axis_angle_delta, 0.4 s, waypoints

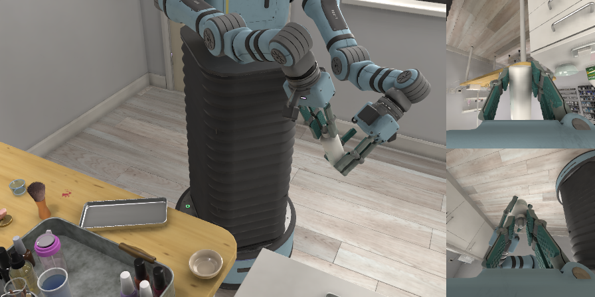R 544 14 225, -4 46 -89, -84 -49 -22, 22. L 540 64 125, 8 -73 -68, 100 10 1, 38. Camera 1219 -423 721, -78 24 -58, 29 96 0

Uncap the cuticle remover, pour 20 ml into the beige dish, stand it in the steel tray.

right position: -0.1 -0.1 0.1; rotation: 0.04 -0.46 0.89 47.4; gripper: 1.0
left position: 0.0 0.0 0.0; rotation: -0.04 0.49 -0.87 6.2; gripper: 2.7
